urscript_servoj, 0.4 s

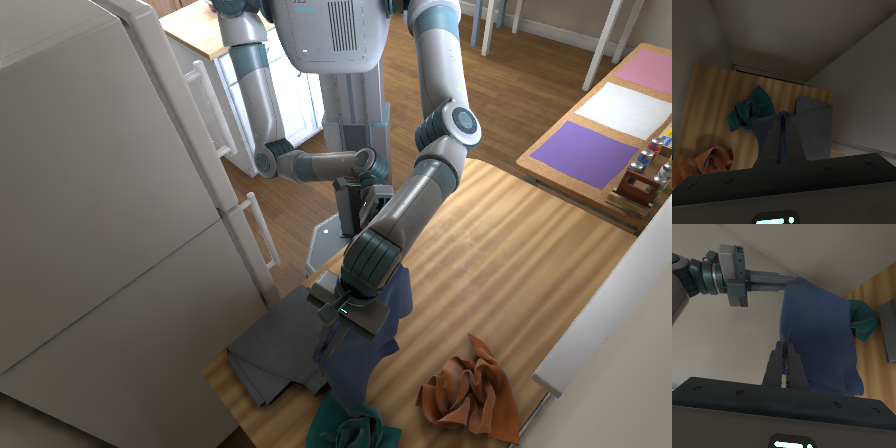R joints 28 -6 -62 95 -39 -67 132, 661 186 1113, 95 21 -24, -16 -33 -93, 6. L joints 72 12 -54 43 70 -78 4, 856 95 1116, 19 -38 -91, -36 -89 29, 7. Torso joints 927. Base. Camera 1172 267 1882, -61 -20 -76, -17 98 -12
servoj([0.4955, -0.1040, -1.0871, 1.6611, -0.6836, -1.1626, 2.2975]) # right
rq_move(242) # right
servoj([1.2604, 0.2026, -0.9417, 0.7510, 1.2269, -1.3641, 0.0628]) # left
rq_move(240) # left
set_torso([0.927])
set_base([0.000, 0.000, 0.0000])

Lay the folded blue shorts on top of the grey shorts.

servoj([0.4936, -0.1058, -1.0887, 1.6638, -0.6867, -1.1647, 2.2979]) # right
rq_move(245) # right
servoj([1.2558, 0.2107, -0.9398, 0.7683, 1.2273, -1.3627, 0.0680]) # left
rq_move(246) # left
set_base([0.027, 0.012, -0.1162])
